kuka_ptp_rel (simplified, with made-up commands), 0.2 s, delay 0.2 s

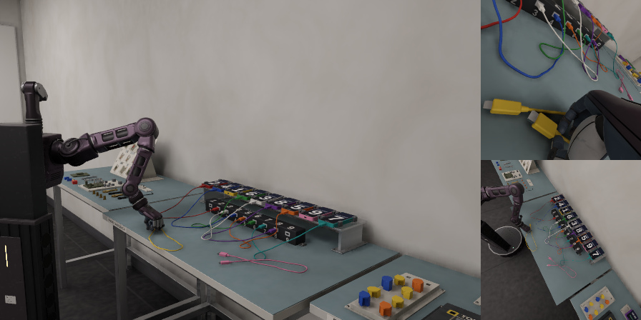R joints 138 60 107 131 -18 -56 -145, 48 -514 -2, 0 0 -100, -3 -100 0, 0, tips 14 30 91, 16 45 92, 5 36 62, -8 34 55, -18 33 50. Torso joints 646. Base. Camera -1450 -1116 569, 97 16 -17, 17 -99 1

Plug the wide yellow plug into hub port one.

SET_thumb({thumb_x 1.1, thumb_y 10.1, thumb_z -5.7})
SET_index({index_x 2.0, index_y -9.4, index_z -6.6})
SET_middle({middle_x 0.0, middle_y 0.0, middle_z -2.0})
SET_ring({ring_x 0.0, ring_y 0.0, ring_z -2.0})
SET_little({little_x 0.6, little_y 0.0, little_z -1.4})
